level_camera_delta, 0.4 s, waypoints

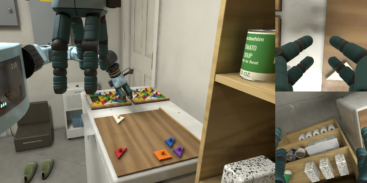R -76 74 307, 0 100 0, -3 0 100, 112, tips 19 -66 131, 19 66 131, -19 66 131, -19 -66 131. L -49 373 996, 38 91 18, 41 1 -91, 23, tips 19 20 131, 19 -20 131, -19 -20 131, -19 20 131. Base. Camera 473, 1 32 95, 100 -2 0

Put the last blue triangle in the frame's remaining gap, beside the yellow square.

R500500500500500500500 L592501368499559500500i500500500m500500500r500501500 B500500500
